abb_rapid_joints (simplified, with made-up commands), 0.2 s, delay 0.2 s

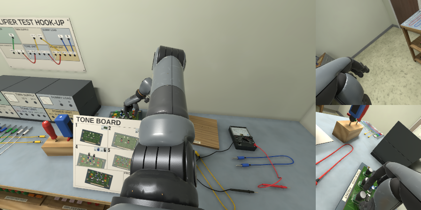R joints -14 114 -64 75 41 48 58, 303 -723 67, 5 1 -100, 99 13 5, 13, tips 17 26 123, 25 67 125, 6 44 75, -13 41 66. L joints 55 74 -22 121 72 -96 51, 556 242 383, 0 0 -100, -100 0 0, 96, tips 17 13 122, 29 -106 123, 6 -107 125, -18 -107 121. Torso joints 686. Base. Head -83 35. Camera 61 -87 607, 10 -81 -58, -99 -12 0
T_ROB_R: MoveAbsJ [-14.0,113.6,-64.2,75.3,41.3,48.0,58.1], v10, fine, tool0;
T_ROB_R: g_MoveTo 12.5;
T_ROB_R: Set_thumb [16.9,26.2,123.3];
T_ROB_R: Set_index [25.3,66.7,125.3];
T_ROB_R: Set_middle [5.6,43.7,74.6];
T_ROB_R: Set_ring [-13.1,40.6,66.3];
T_ROB_L: MoveAbsJ [55.3,73.9,-21.7,121.2,72.2,-95.7,51.2], v10, fine, tool0;
T_ROB_L: g_MoveTo 96.0;
T_ROB_L: Set_thumb [16.9,12.7,121.9];
T_ROB_L: Set_index [29.1,-106.0,123.5];
T_ROB_L: Set_middle [5.6,-106.9,124.6];
T_ROB_L: Set_ring [-18.0,-107.0,121.0];
Set_torso [685.9];
Set_base [0.0,0.0,0.0];
Set_head [-83.1,35.5];

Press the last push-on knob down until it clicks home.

T_ROB_R: MoveAbsJ [-14.9,112.3,-65.5,73.4,42.4,50.0,56.6], v40, fine, tool0;
T_ROB_R: Set_thumb [17.0,25.8,123.3];
T_ROB_R: Set_index [25.4,65.9,125.2];
T_ROB_R: Set_middle [5.6,43.7,74.7];
T_ROB_R: Set_ring [-13.4,40.7,65.9];
T_ROB_L: MoveAbsJ [55.4,73.8,-21.9,121.1,72.1,-95.8,51.2], v10, fine, tool0;
Set_head [-82.9,35.5];
